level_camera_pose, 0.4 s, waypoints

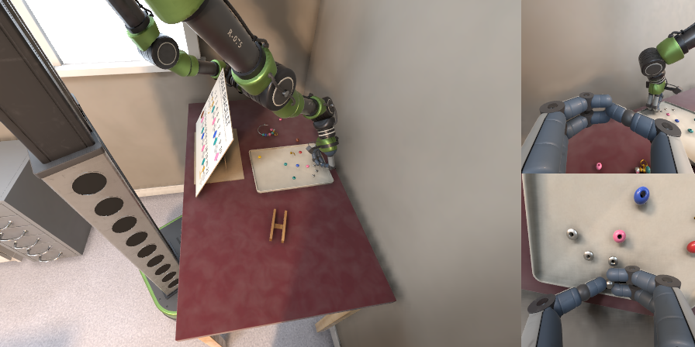R 263 727 652, 2 100 -3, -47 3 88, 2, tips 0 -11 128, 12 7 130, -12 11 131. L 64 540 916, 97 -5 -25, -24 19 -95, 0, tips 0 5 129, 12 -4 130, -12 -4 130. Base. Camera 732, 2 77 64, 100 -2 0
R566682413502600497453503588002t500500500i500500500m500500500 L516635479597495475476519405000t500500500i500500500m500500500 B500500500

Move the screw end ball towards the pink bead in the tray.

R566675413502600497453503588000t500502499m500497499 Lt500499499i500501499m500501499
